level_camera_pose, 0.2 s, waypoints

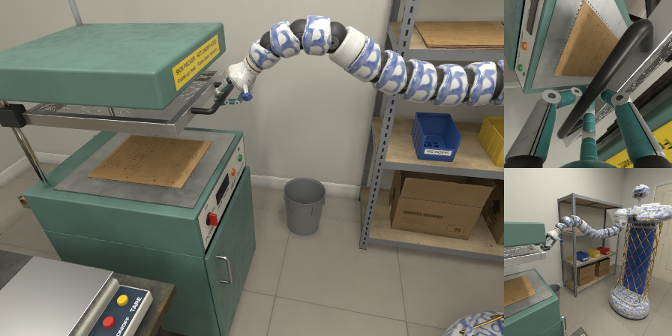R -125 411 957, -69 70 18, -68 -72 17, 0, tips 0 -8 145, 5 5 146, -5 5 146. Camera 1467, -3 58 82, 100 6 0
R469603489431570518432428517000t500500500i500500500m500500500

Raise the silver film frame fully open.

R470599489430569518433428517023t500519488i474483478m526483477
